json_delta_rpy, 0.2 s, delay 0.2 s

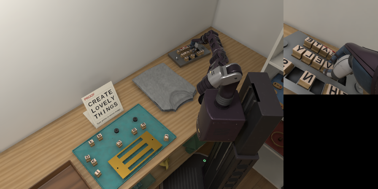R 54 -755 44, 22 14 -97, 54 -84 0, 8, tips 13 24 105, 13 51 106, 6 38 54, -8 35 48, -18 35 44. Base. Camera 384 696 1246, 1 -65 -76, -100 -3 1

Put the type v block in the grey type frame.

{"arm": {"position": {"x": 0.7, "y": 0.2, "z": 15.4}, "grip": 0.31, "thumb": {"thumb_x": -0.1, "thumb_y": -8.3, "thumb_z": 0.1}, "index": {"index_x": -0.1, "index_y": 10.6, "index_z": -0.9}, "middle": {"middle_x": 0.0, "middle_y": -0.5, "middle_z": 2.5}, "little": {"little_x": -0.3, "little_y": -0.5, "little_z": 2.1}}}
